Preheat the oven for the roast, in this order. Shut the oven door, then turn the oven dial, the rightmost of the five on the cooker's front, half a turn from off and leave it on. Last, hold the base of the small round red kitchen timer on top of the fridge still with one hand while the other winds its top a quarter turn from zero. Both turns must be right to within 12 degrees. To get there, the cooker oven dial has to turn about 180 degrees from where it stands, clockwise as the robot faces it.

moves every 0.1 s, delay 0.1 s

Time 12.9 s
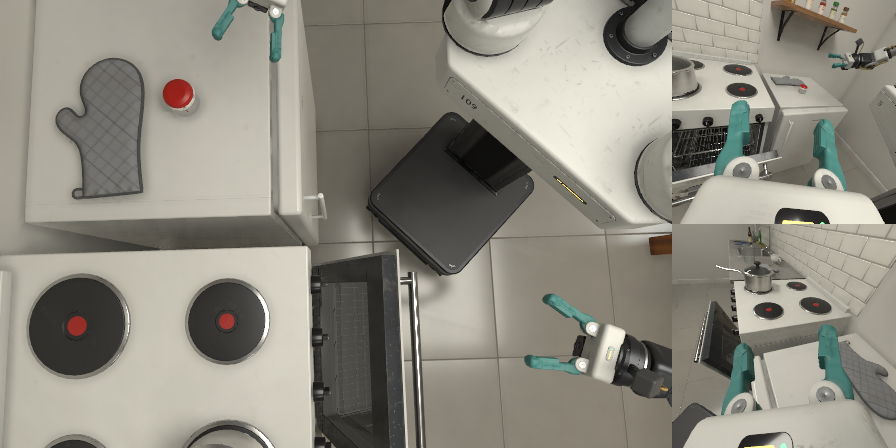C583 R467662336468521407409466523072e536596402 L568661235407507535536503593072e678622251

hold
R500501500 L500501500
R500506500e500506500 L500506500e500506500
R500512500e500513500 L500512500e500513500
R500519500e501519500 L500519500e500520500
R500524500e500524501 L500524500e500523500
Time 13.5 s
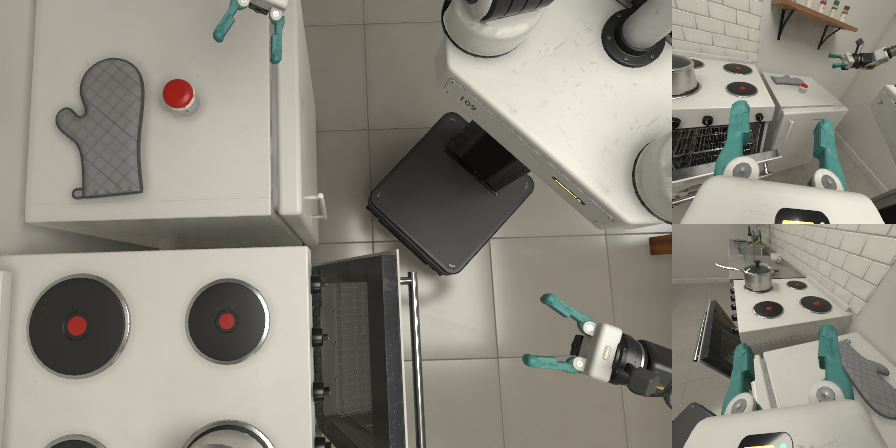C583 R467664336468521407409466523072e536598402 L568663235407507535536503593072e678625251

R500529500e498528502 L500529500e499527498
R500527499e498526501 L500527500e500526499
R500524499e499524500 L500525500e500524499
R501522500e500522500 L501522499e500522500
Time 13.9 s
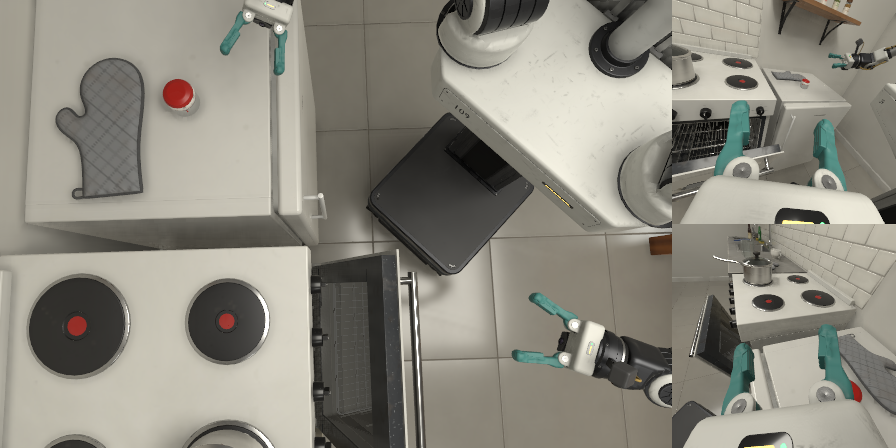C583 R467676336469521407409466523072e535610402 L568675235407507535536503593072e678637250

R501521500e501522500 L501521499e500521500
R501521500e500522500 L500521500e500522500
R500521500e500522499 L500521500e500522500
R500522500e500522499 L500522500e500523500
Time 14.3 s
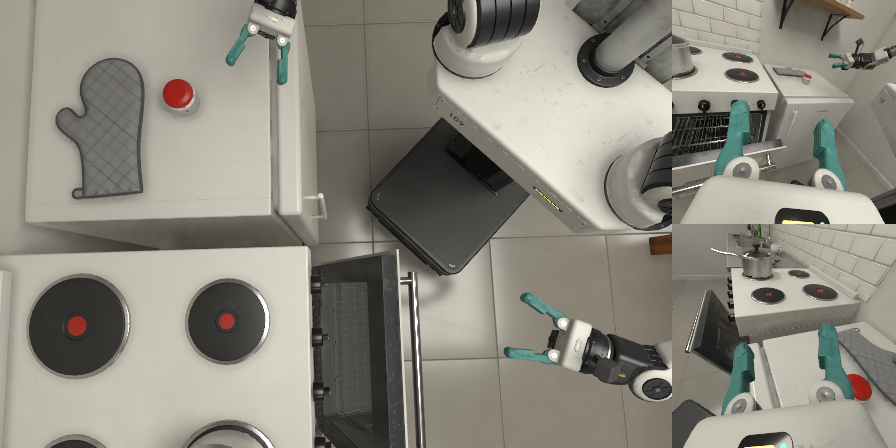C583 R467683336468521407409466523072e536617402 L568682235407507535536503593072e678643250

R500524500e500524500 L500524500e500524500
R500523500e500524500 L500524500e500524500
R500523500e500524500 L500523500e500524500
R500522500e500523500 L500522500e500523500
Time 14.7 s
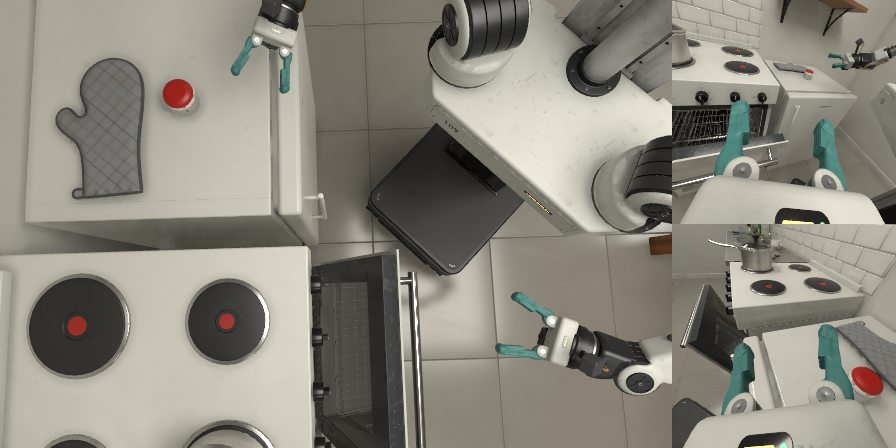C583 R467692336469521407409466523072e536626402 L568692235407507535536503593072e678652250

R500522500e500523500 L500522500e500522500
R500522500e500523500 L501522500e500522500
R500520500e501521499 L501520500e500521501
R500515500e503517497 L500515500e501518502
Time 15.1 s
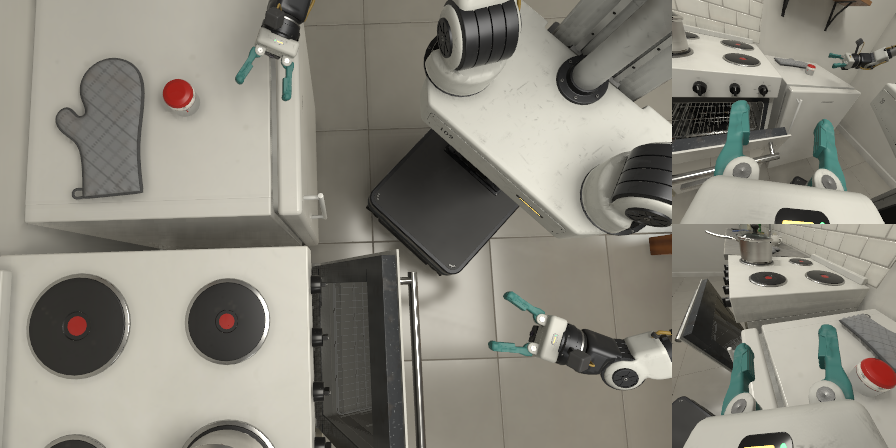C583 R467701336469521407409466523072e536635402 L568700235407507535536503593072e678661250

R501508499 L500508500e501511502
hold
R500500500
hold
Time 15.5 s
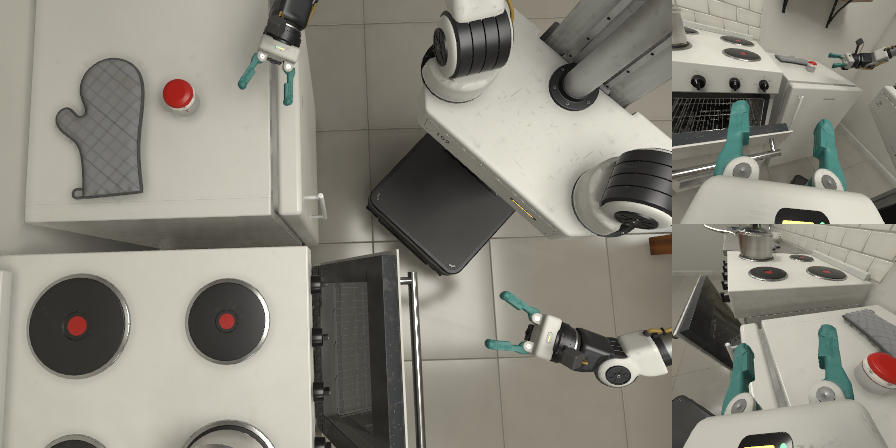C583 R467705336468521407409466523072e536639401 L568704235407507535536503593072e678666251

hold
hold
L495504495500499497500
L488508490499498494500
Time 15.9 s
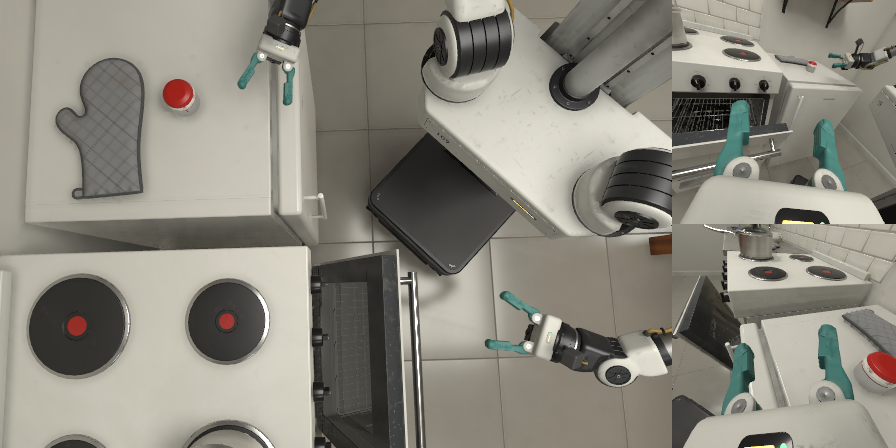C583 R467705336469521407409466523072e536639402 L568704235407507535536503593072e678666251

L477516482498496489500
L470522477498494486500
L465530474497492482500
L466535475497491481500
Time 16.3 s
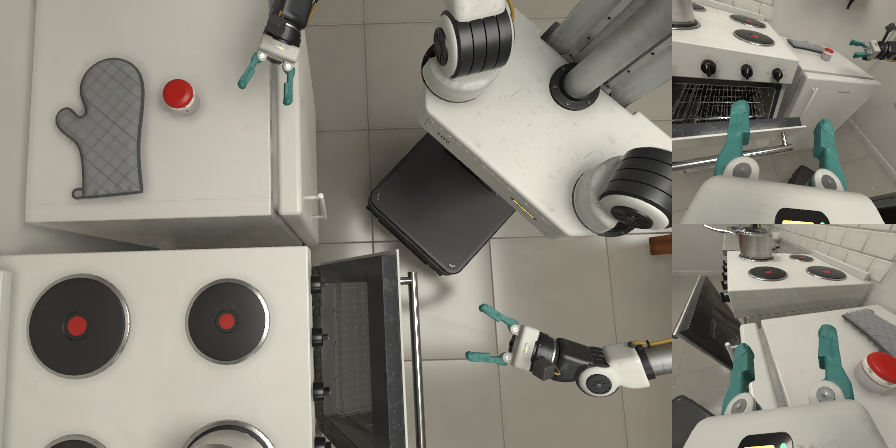C583 R467705336468521407409466523072e536639402 L557713227408525529530499596072e669663239

L471541481497491480500
L478546487497491480500
L489550497496491479500
L498553506496491479500
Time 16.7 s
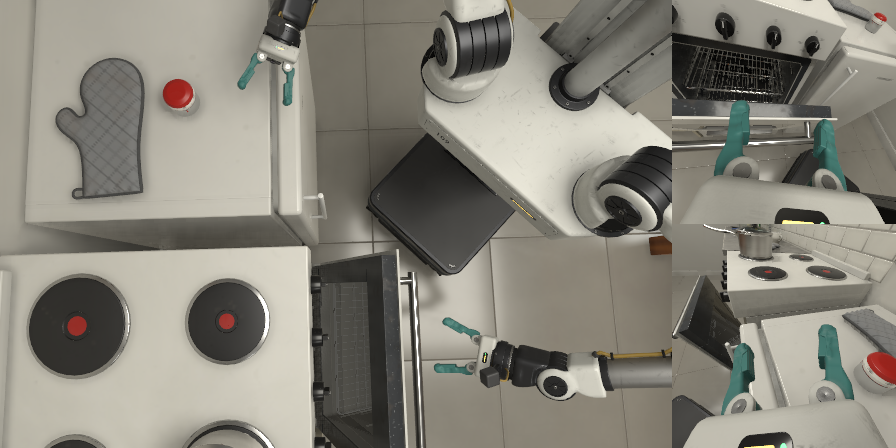C583 R467705336468521407409466523072e536639402 L548730222414549518519496598072e654660229

L507554515497491479500
L511553519497491479500
L513552521497492479500
L511552520497493480500
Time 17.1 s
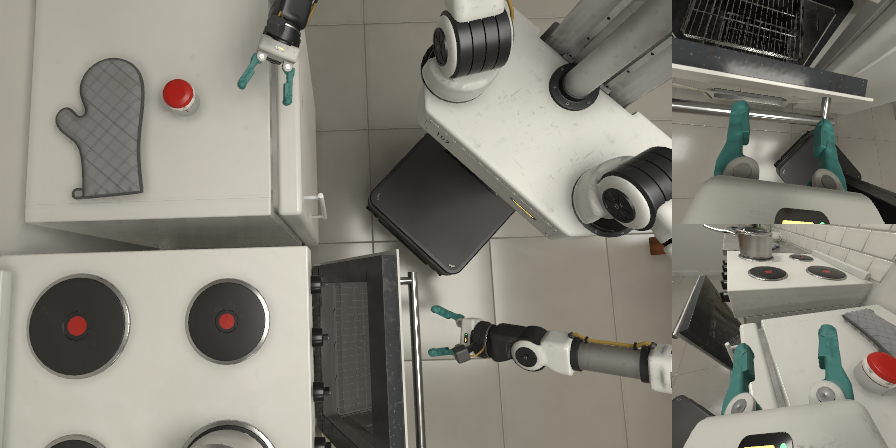C583 R467705336468521407409466523072e536639402 L551751228429570507506497600072e644660224

L506553517497493483500
L500551514497494486500e461526487
L492543510498496490500e463526490
L484531506499498494500
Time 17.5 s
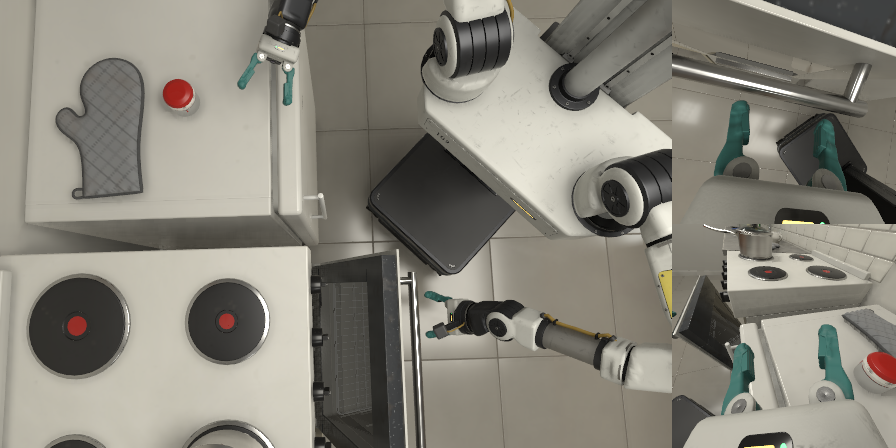C583 R467705336468521407409466523072e536639402 L551771234443582499498500600072e630670219

L476514502500499498500
L470501501500500502500
L467491500500500504500
L462488500499500506500
